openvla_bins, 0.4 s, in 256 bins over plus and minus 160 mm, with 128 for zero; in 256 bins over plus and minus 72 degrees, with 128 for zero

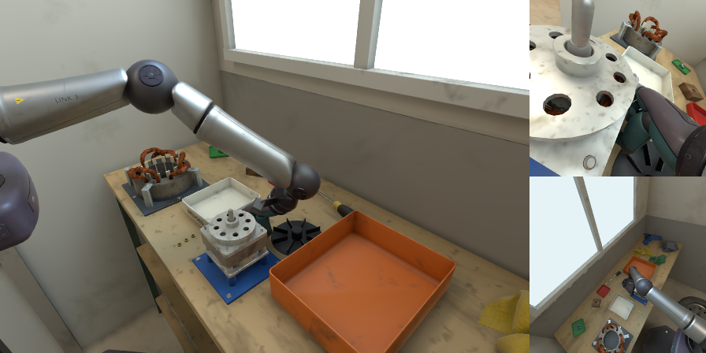R -30 166 770, -9 92 39, -71 -33 62, 0, tips 18 35 106, 19 56 108, 7 44 65, -10 41 59, -21 40 53. Base. Camera 1360, -5 -86 -51

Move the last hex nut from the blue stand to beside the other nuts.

130 121 126 128 128 128 0 128 128 128 128 128 128 128 128 129 127 129 129 128 128 129 128 128 128
